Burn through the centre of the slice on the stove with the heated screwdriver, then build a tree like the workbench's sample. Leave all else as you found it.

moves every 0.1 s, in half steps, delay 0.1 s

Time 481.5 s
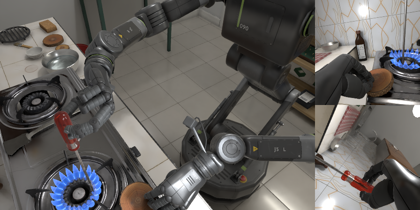C546 R458585320439503421579499439017t515531624i524563625m506563625r490543556l478541551e493595444 L495645314436577500545538581000t514457623i522449626m504450625r487449622l472447609e616619338

hold
hold
hold
hold
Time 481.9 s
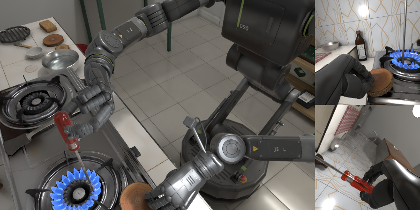C546 R458585320439503421579499439017t515531624i524563625m506563625r490543556l478541551e493595444 L495645314436577500545538581000t514457623i522449626m504450625r487449622l472447609e616619338

hold
hold
hold
hold
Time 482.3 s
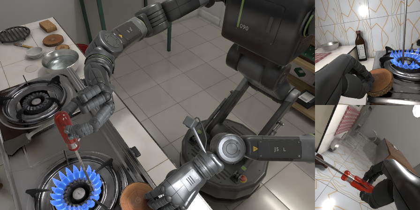C546 R458585320439503421579499439017t515531624i524563625m506563625r490543556l478541551e493595444 L495645314436577500545538581000t514457623i522449626m504450625r487449622l472447609e616619338

hold
hold
hold
hold
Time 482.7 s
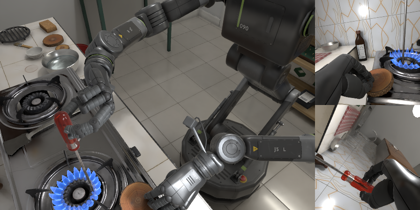C546 R458585320439503421579499439017t515531624i524563625m506563625r490543556l478541551e493595444 L495645314436577500545538581000t514457623i522449626m504450625r487449622l472447609e616619338

hold
hold
hold
hold
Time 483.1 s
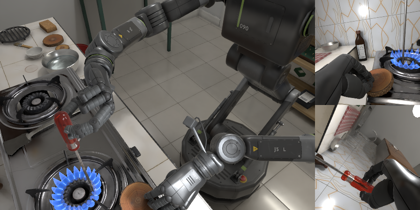C546 R458585320439503421579499439017t515531624i524563625m506563625r490543556l478541551e493595444 L495645314436577500545538581000t514457623i522449626m504450625r487449622l472447609e616619338

hold
hold
hold
hold
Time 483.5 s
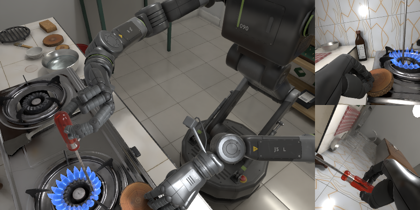C546 R458585320439503421579499439017t515531624i524563625m506563625r490543556l478541551e493595444 L495645314436577500545538581000t514457623i522449626m504450625r487449622l472447609e616619338

hold
hold
hold
hold
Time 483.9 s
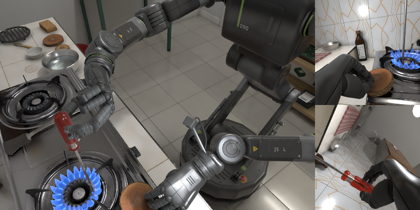C546 R458585320439503421579499439017t515531624i524563625m506563625r490543556l478541551e493595444 L495645314436577500545538581000t514457623i522449626m504450625r487449622l472447609e616619338

hold
hold
hold
hold
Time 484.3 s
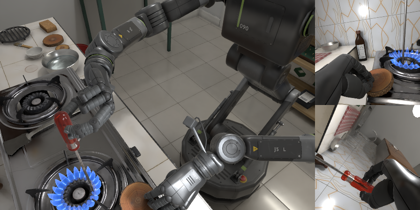C546 R458585320439503421579499439017t515531624i524563625m506563625r490543556l478541551e493595444 L495645314436577500545538581000t514457623i522449626m504450625r487449622l472447609e616619338

hold
hold
hold
hold
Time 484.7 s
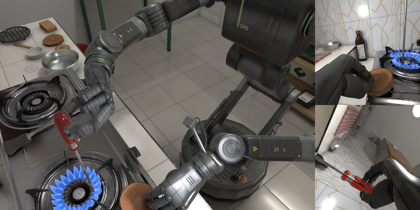C546 R458585320439503421579499439017t515531624i524563625m506563625r490543556l478541551e493595444 L495645314436577500545538581000t514457623i522449626m504450625r487449622l472447609e616619338

hold
hold
hold
hold
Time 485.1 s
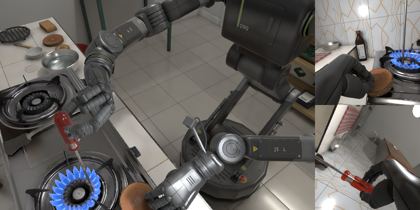C546 R458585320439503421579499439017t515531624i524563625m506563625r490543556l478541551e493595444 L495645314436577500545538581000t514457623i522449626m504450625r487449622l472447609e616619338

hold
hold
hold
hold
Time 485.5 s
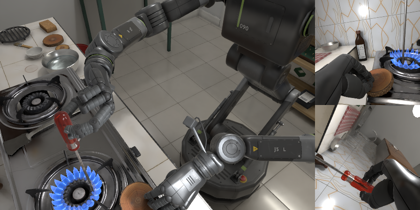C546 R458585320439503421579499439017t515531624i524563625m506563625r490543556l478541551e493595444 L495645314436577500545538581000t514457623i522449626m504450625r487449622l472447609e616619338

hold
hold
hold
hold
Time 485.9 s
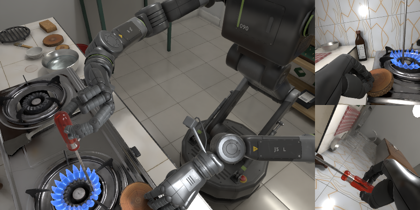C546 R458585320439503421579499439017t515531624i524563625m506563625r490543556l478541551e493595444 L495645314436577500545538581000t514457623i522449626m504450625r487449622l472447609e616619338

hold
hold
hold
hold
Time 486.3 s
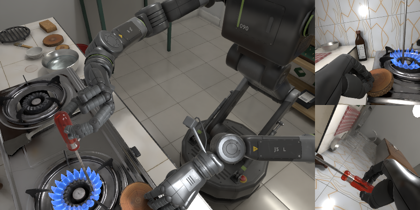C546 R458585320439503421579499439017t515531624i524563625m506563625r490543556l478541551e493595444 L495645314436577500545538581000t514457623i522449626m504450625r487449622l472447609e616619338

hold
hold
hold
hold
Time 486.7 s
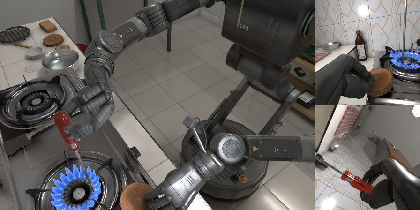C546 R458585320439503421579499439017t515531624i524563625m506563625r490543556l478541551e493595444 L495645314436577500545538581000t514457623i522449626m504450625r487449622l472447609e616619338

hold
hold
hold
hold
